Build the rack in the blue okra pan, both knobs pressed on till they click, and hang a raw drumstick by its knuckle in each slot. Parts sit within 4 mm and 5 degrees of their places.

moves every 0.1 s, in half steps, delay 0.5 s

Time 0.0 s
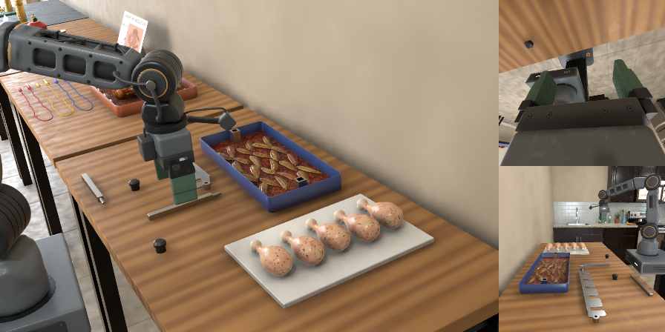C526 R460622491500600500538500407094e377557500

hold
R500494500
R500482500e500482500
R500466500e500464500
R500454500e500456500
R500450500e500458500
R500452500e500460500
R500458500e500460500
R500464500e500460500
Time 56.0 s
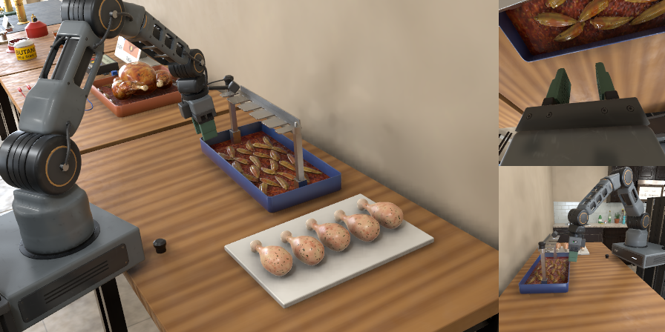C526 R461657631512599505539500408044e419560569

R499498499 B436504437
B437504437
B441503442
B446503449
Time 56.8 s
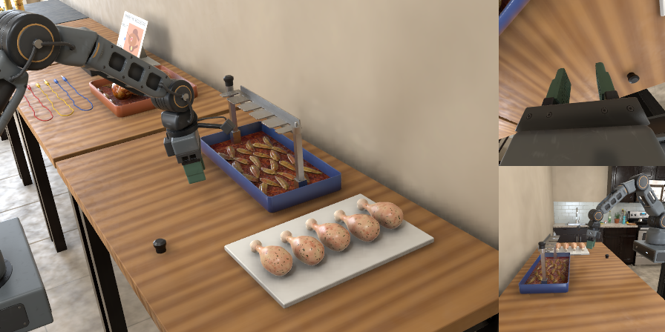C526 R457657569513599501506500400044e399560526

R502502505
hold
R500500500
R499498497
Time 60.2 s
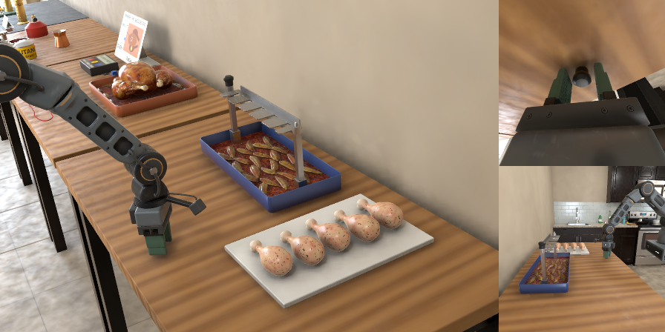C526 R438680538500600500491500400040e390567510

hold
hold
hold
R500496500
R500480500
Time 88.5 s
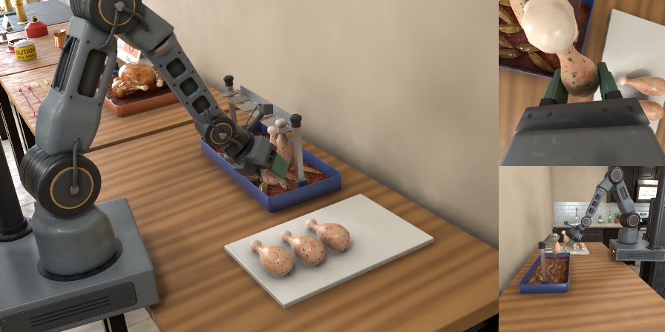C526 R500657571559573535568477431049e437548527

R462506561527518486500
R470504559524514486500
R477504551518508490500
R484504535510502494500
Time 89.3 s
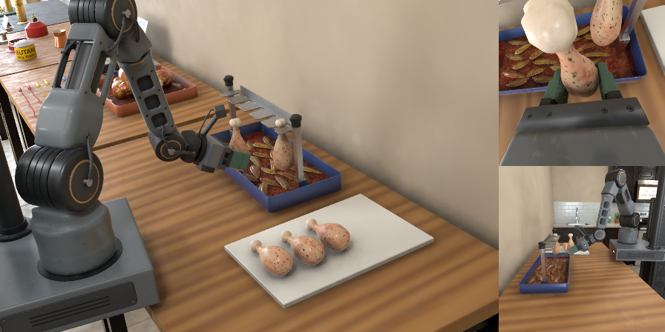C526 R483659596580546538544499410049e430556548

hold
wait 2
R523500509
R546500520
R564500529
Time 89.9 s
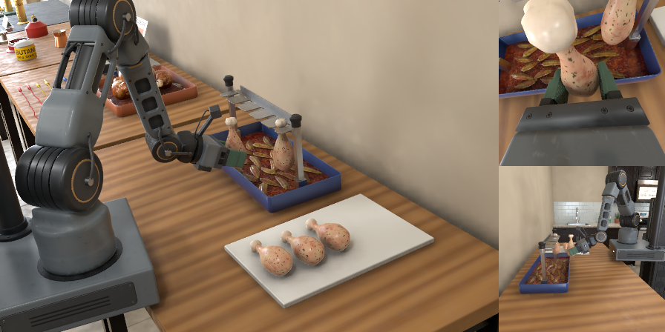C526 R482659599581543539543500410049e429559552

R569498533
R558498527
R542500520
R530500516
R526502511
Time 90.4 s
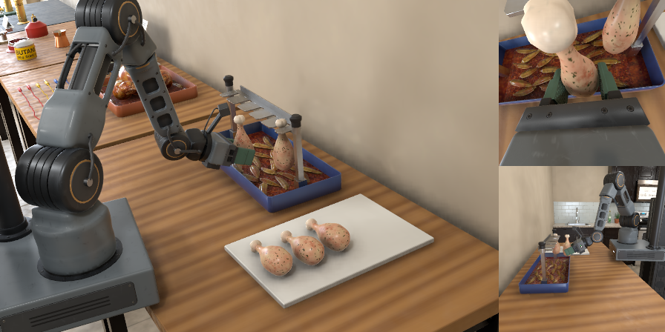C526 R489659602581543539543500410049e431560552

R518506508
R507510504
R502508501
hold
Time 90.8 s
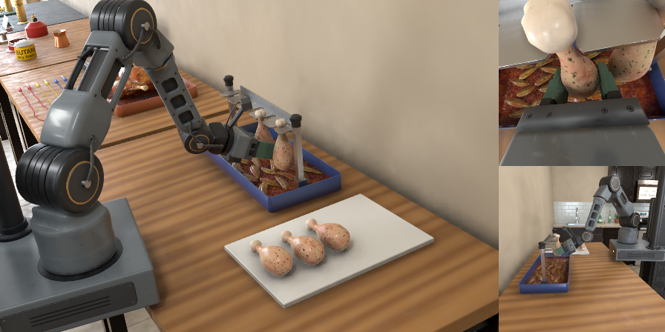C526 R500659608581543539543500410049e437564553

hold
hold
R500500500500500500510
R500500500500500500509
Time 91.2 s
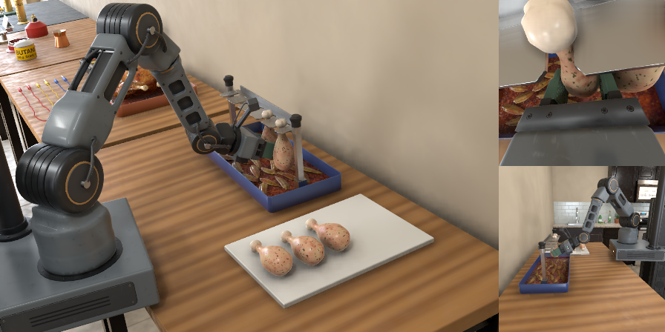C526 R504661609581543539543500410049e440566554

hold
hold
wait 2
R488496493
R468490483
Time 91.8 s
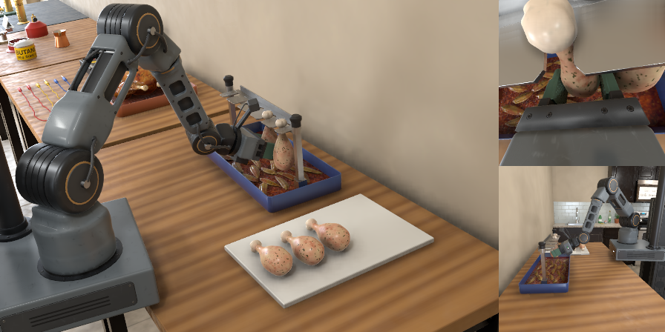C526 R504661610581543539543500410056e440567554

R454486475496496502500
R451488469490488506500
R460492465483480509500
R473496463478476510500
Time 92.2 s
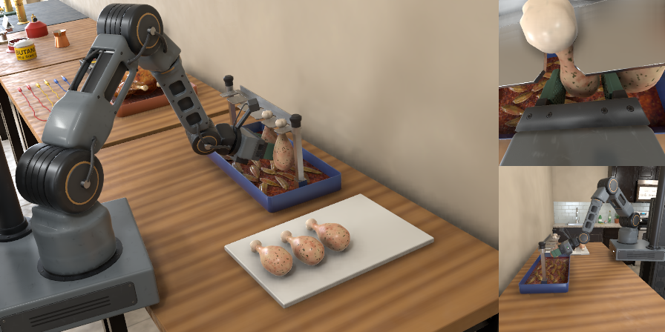C526 R503661609581543539543500410058e439566554

R487498460475476511500
R495498458475476511500
R500500453475476511500
R503502448473476510500
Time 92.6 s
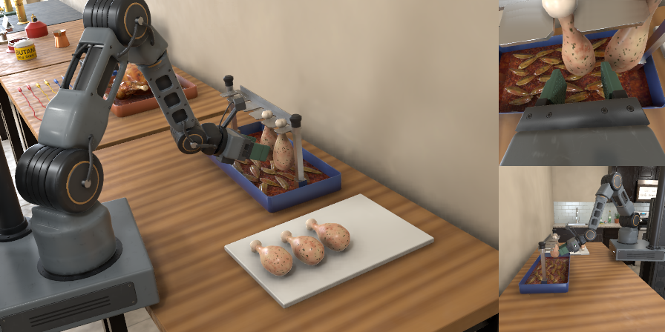C526 R494658604577548542549497413058e435561551

R507502448473476510500
R512502449472476509500
R514502448473478507500
R517502447473478507500
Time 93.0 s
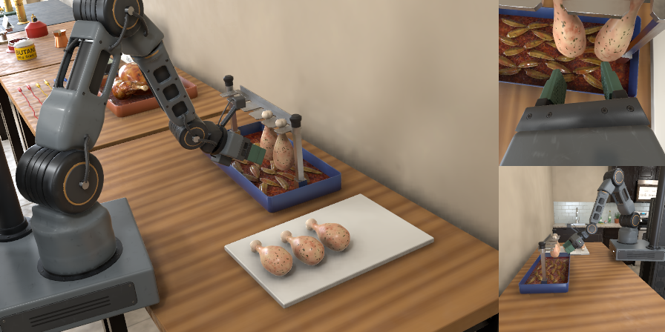C526 R491658595565561545565487425058e434554541

R520502447471478506500
R520502449472478504500
R522502450472478504500
R523504449471480506500
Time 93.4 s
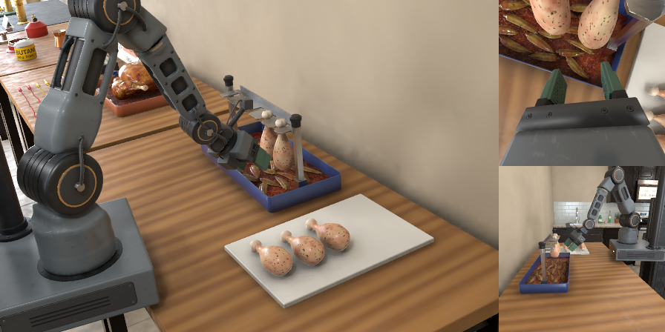C526 R492658583552574542578478442058e435549532

R524504451471480506500
R526502452472480504500
R525500454470480503500
R525502454470480503500
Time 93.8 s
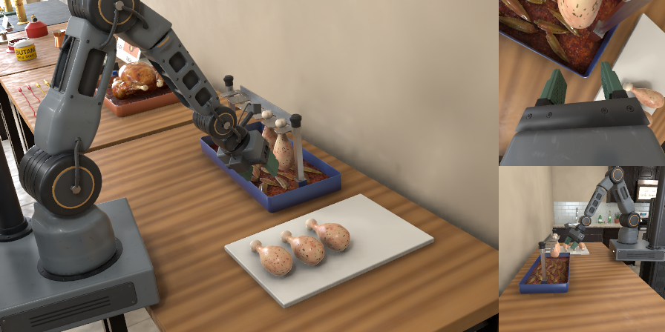C526 R496659572542584533588471462058e436548526

R525502457470480503500
R526502460469480505500
R526500460469482505500
R526500460469482505500
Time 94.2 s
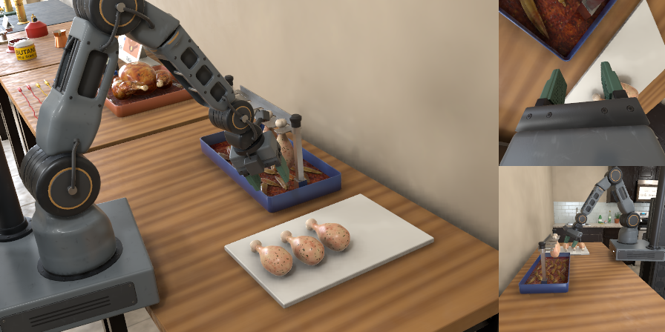C526 R501659561534592519593469483058e439548524

R527500462469480505500
R528500463467482504500
R527500465467482504500
R527498465469482505500
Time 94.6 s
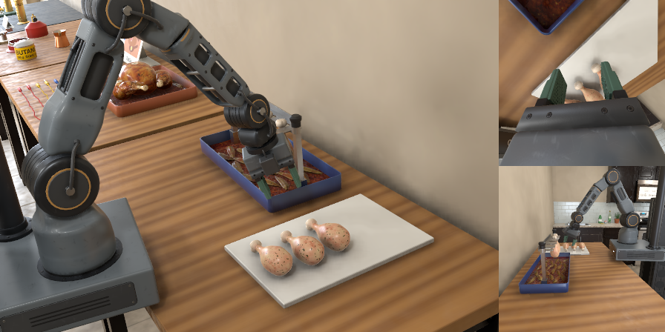C526 R507660552529596503595471505058e442549523

R527498465469484505500
R526498467467484504500
R527500470467486504500
R529498471469488505500
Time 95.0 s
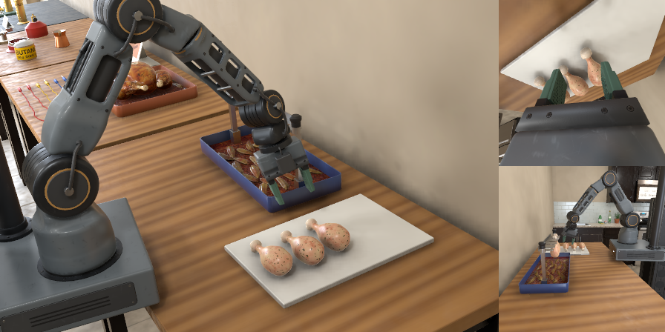C526 R513660544526595484594478525058e446552524

R531498472475490504500
R530498473481494501500
R521498480488498500500
R510498492
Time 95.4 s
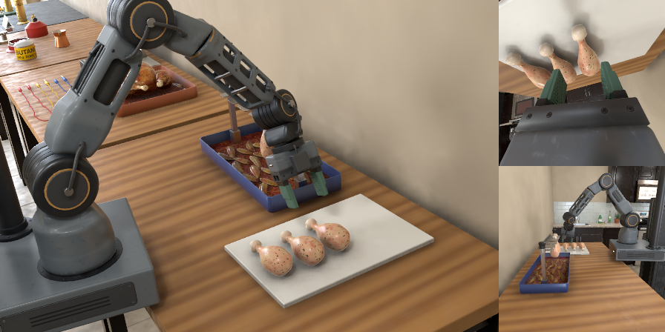C526 R519659536526590465591490541058e451555526

hold
hold
hold
hold
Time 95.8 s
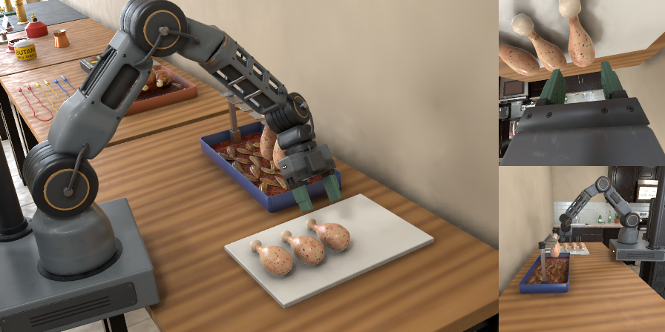C526 R525659530526583451588500547058e456560527

R500500500
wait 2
R508518486
R514536471
R520554463
R520562463
R512558475
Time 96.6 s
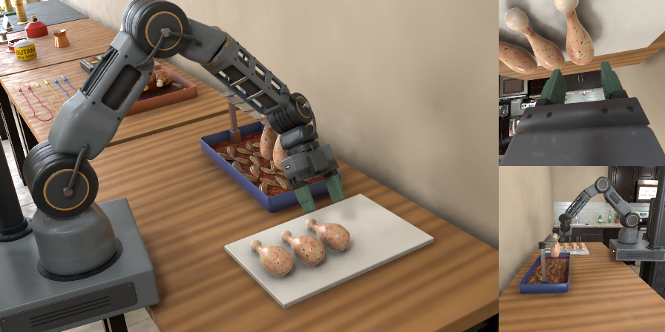C526 R526658530526583450588500547058e456560527

R505544491
R500524500
hold
hold
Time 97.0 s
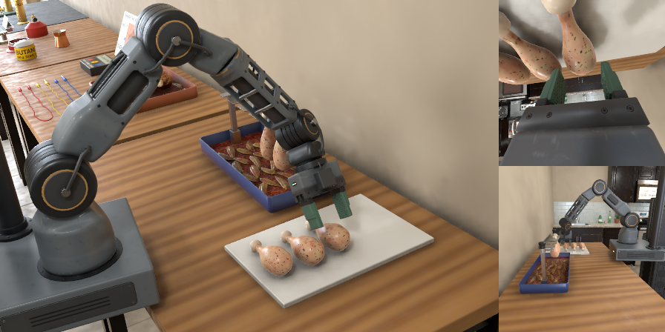C526 R529667523526583450588500547058e461564526

hold
R500500500500500500496
hold
hold
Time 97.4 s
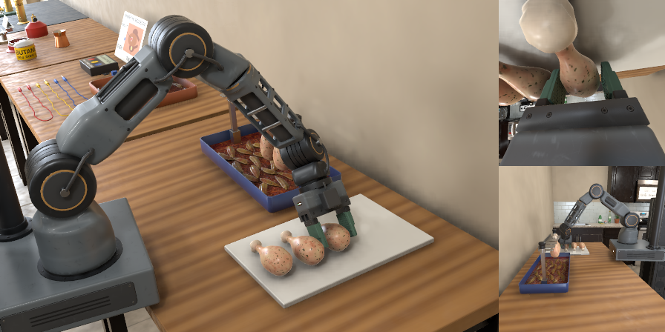C526 R530675521526583450588500547058e466570527

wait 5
R500500500500500500496
hold
R500500500500500500496
hold
R500486500500500500496
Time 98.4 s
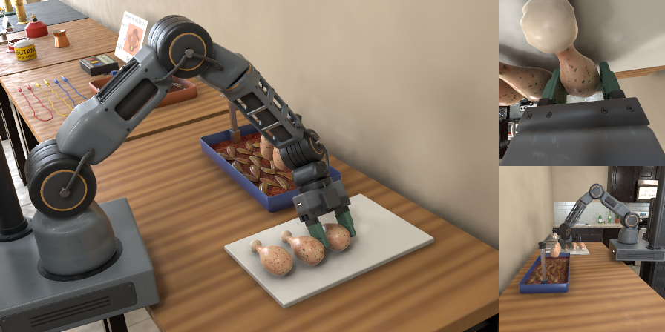C526 R530675521526583450588500547054e466570527

R500462500
R495446504505502496506
R487442513515504490500
R481450524525508485500
R477468531529510482500
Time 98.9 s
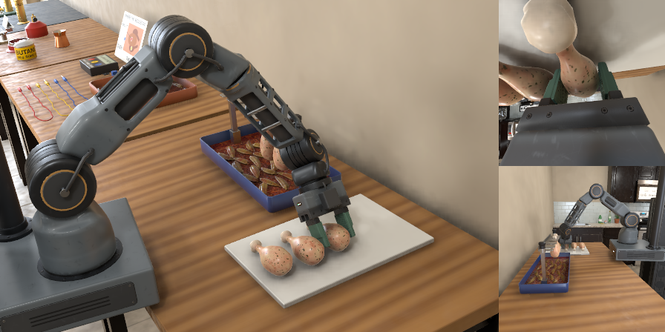C526 R530675521526583450588500547050e466570527

R473482535529512482500
R470488538529512482500
R469490540529514482500
R467492541531514483500
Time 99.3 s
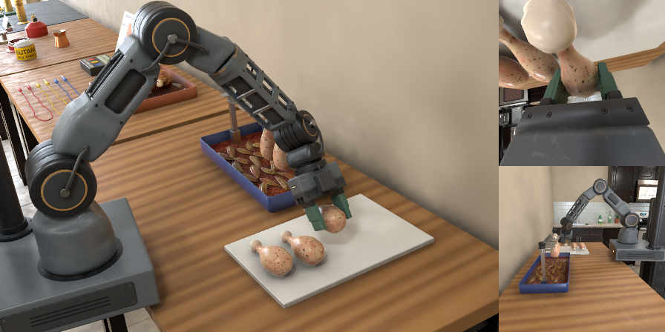C526 R528664523530585456589492545049e460562524

R465494544531514483500
R465494544529516482500
R465496547528518484500
R464498549530518485500
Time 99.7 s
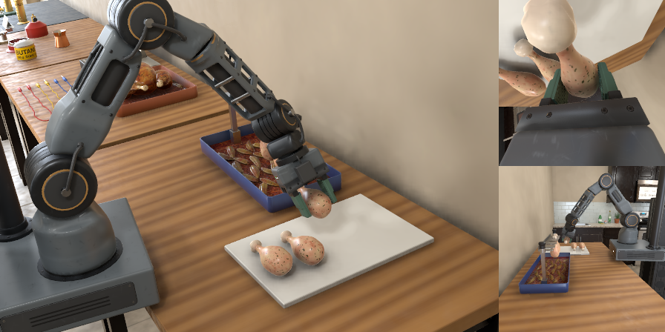C526 R521660532540588474590468530049e450553522

R463498548530518485500
R463500548529518487500
R463500550530520488500
R463500550530520488500
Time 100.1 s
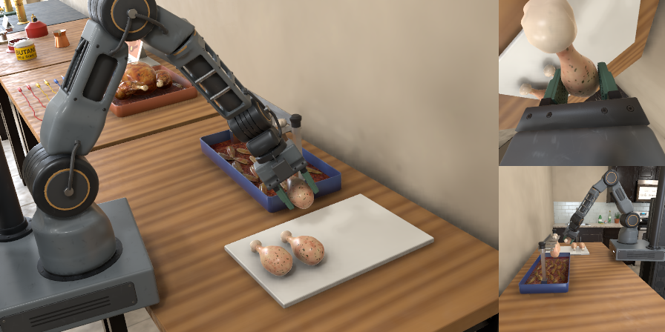C526 R514659542550586488587451511049e443550523

R463500550530520488500
R463502550531520490500
R463502555533520491500
R463502555532520493500
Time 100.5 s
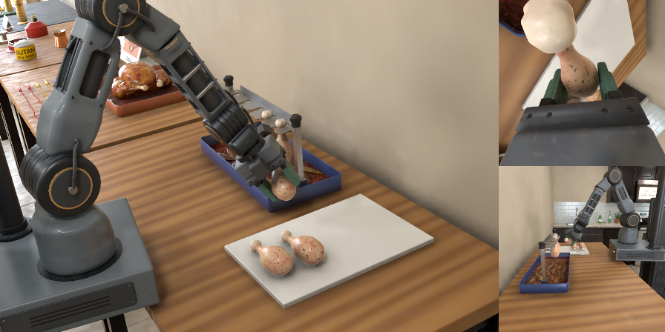C526 R507659552557582498582443491049e439548525

R465502556532520493500
R465502556532520493500
R465500556534518494500
R467500557534516494500
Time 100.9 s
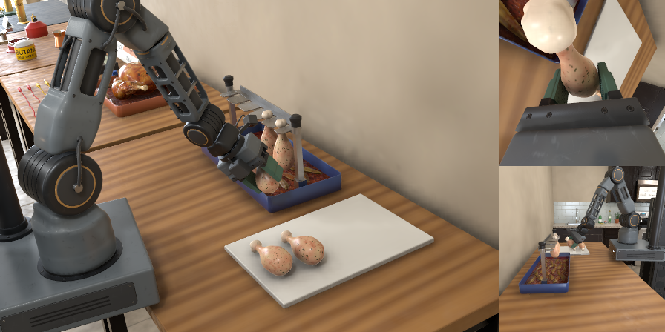C526 R499659563564576507573441466049e436548529

R468500558533516496500
R468502558534516497500
R468502558535514495500
R472500560535512495500
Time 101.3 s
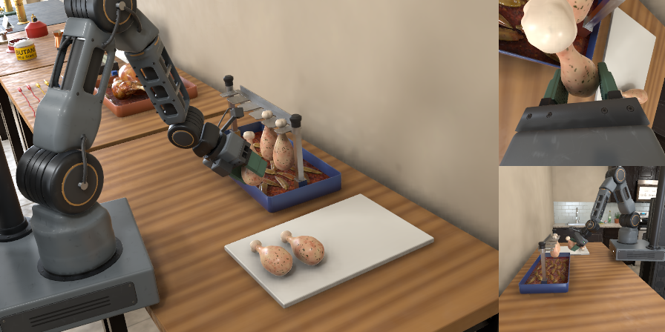C526 R491659576570570515563448442049e433550536

R473498561536510498500
R474498559537510496500
R477498559535508495500
R481496561533506496500
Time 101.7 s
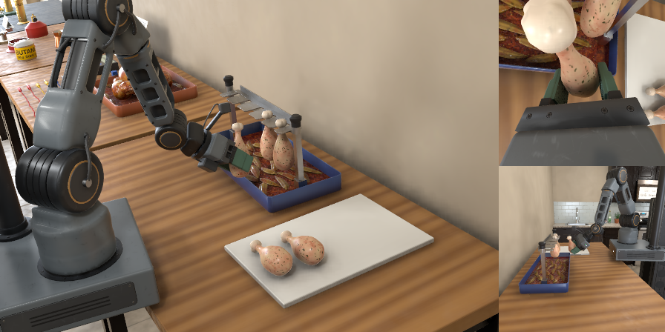C526 R484660588575562523553464424049e429553543

R484496555528504496500
R485496549521502496500
R490498536513502498500
R497498517
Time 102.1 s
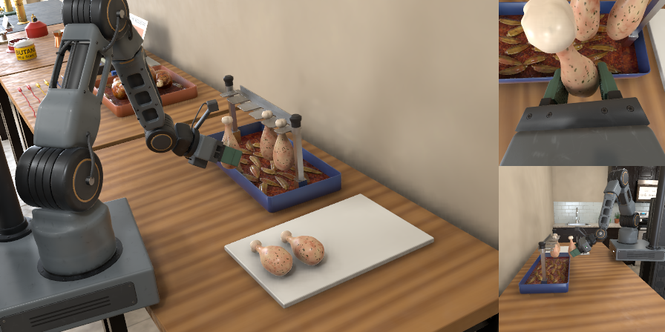C526 R478660602579552532546484413049e426557551

R501498503500500500500
hold
hold
hold
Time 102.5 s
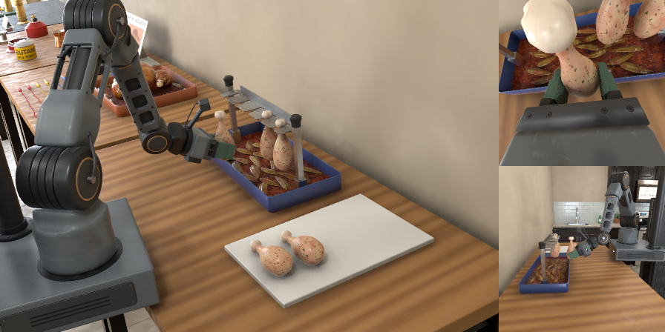C526 R475659614582543539543500410049e423562557

hold
hold
R522498510
R545498522
R564500529
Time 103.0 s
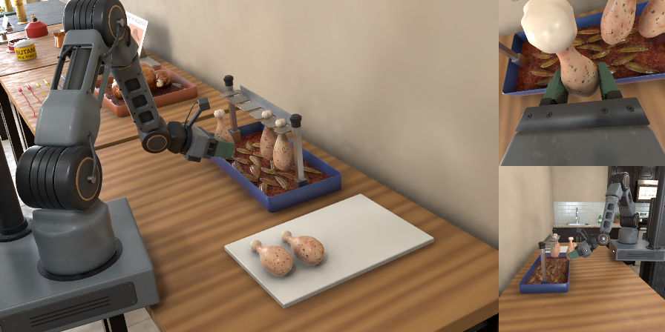C526 R475659615582543539543500410049e423563558

R568500531
R558498527
R543498521
R532498517
R525500512
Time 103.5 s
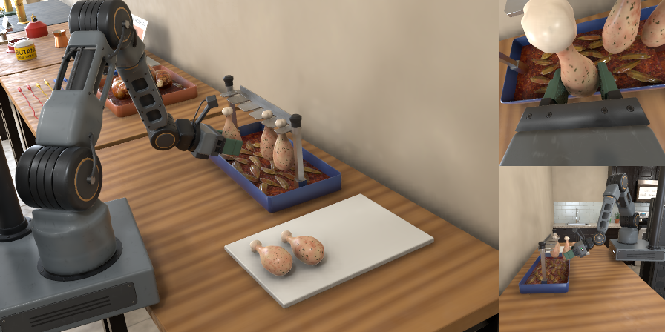C526 R481659618582543539543500410049e425564558

R517506507
R507512504
R502508501
hold
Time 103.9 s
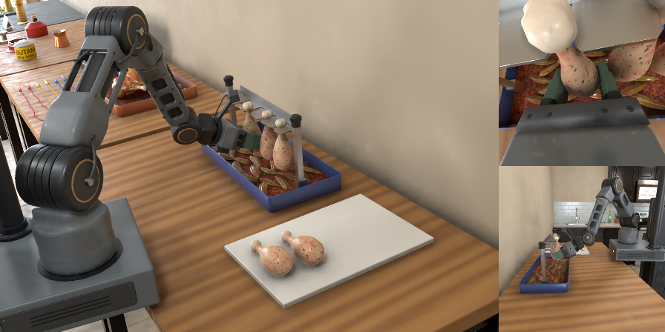C526 R493659623582543539543500410049e432568560

hold
R500500500
R500500500500500500510
R500500500500500500509
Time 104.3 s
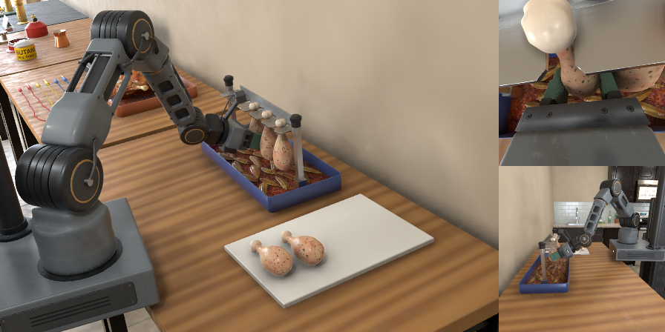C526 R496660625582543539543500410049e434570561

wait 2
R497500498
R478494490
R458488477497500501500
R450484463489498503500
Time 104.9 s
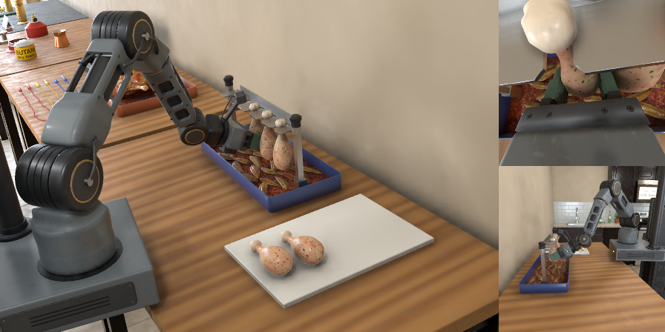C526 R496660625582543539543500410053e434571561

R456488453477496503500
R472492449470494503500
R489496447465492505500
R500500444462492505500
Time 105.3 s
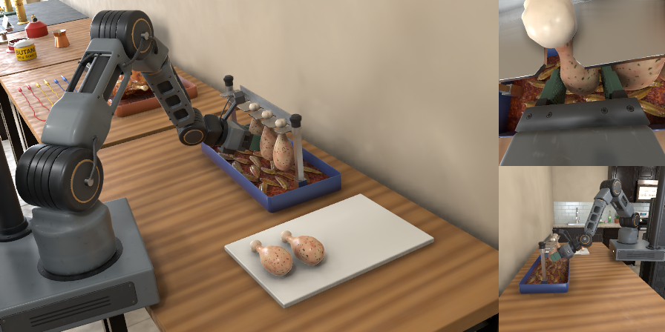C526 R495660624582543539543500410058e433570560

R506500443463490504500
R510500443466488503500
R513500443466488503500
R516500442465488505500
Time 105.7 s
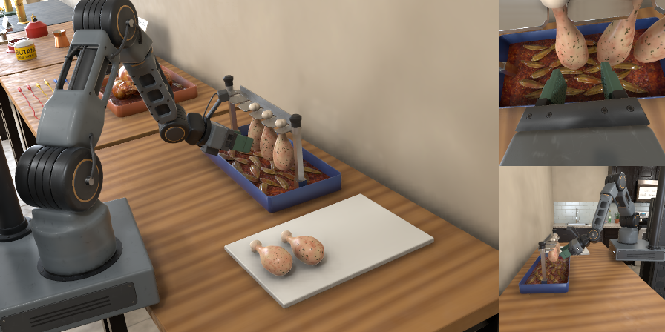C526 R485657615580550535546488412058e428562555

R516500442465486505500
R518502441467484504500
R518502441467482504500
R520502442468482507500
